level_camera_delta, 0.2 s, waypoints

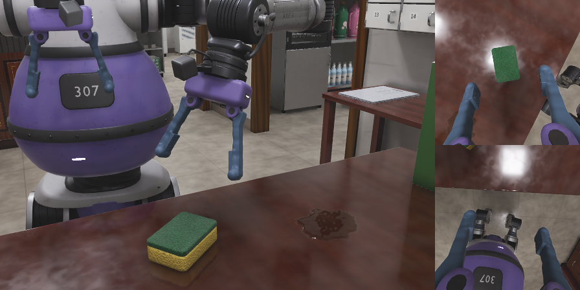R -233 135 640, 0 100 0, -97 0 -24, 100. L -30 222 542, -28 91 -30, -90 -14 41, 100. Camera 350, 0 34 94, 100 1 0

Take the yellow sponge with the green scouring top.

R500500500 L490496490496505491500
